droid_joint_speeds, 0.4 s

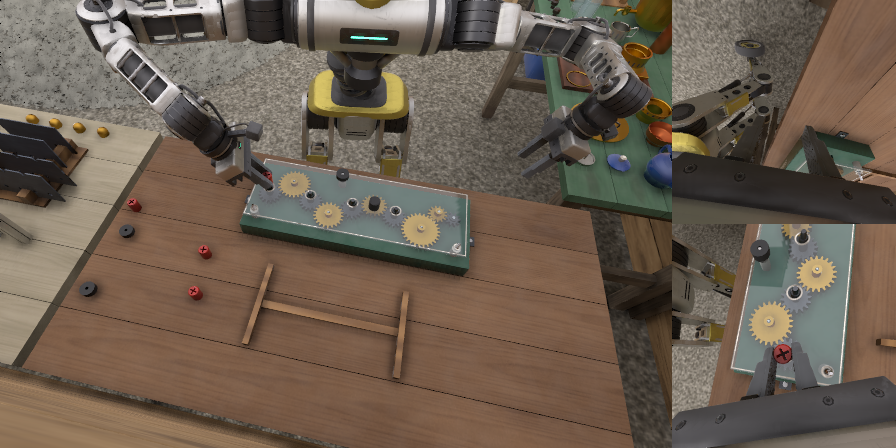R joints 105 75 -109 123 -63 67 -60, 333 -205 943, -9 50 -86, 98 18 0, 21. L joints 129 110 -118 123 -74 99 -74, 260 373 948, -3 -37 -93, 100 -9 0, 48. Torso joints 378. Base. Camera 809 -50 1559, -51 0 -86, -4 100 2

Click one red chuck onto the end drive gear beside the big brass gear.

[-0.12, -0.02, -0.05, -0.02, -0.07, -0.12, -0.06, 1.00, 0.00, -0.01, -0.01, 0.00, 0.00, 0.00, 0.00, 0.56, 0.000, 0.000, 0.000, 0.000]
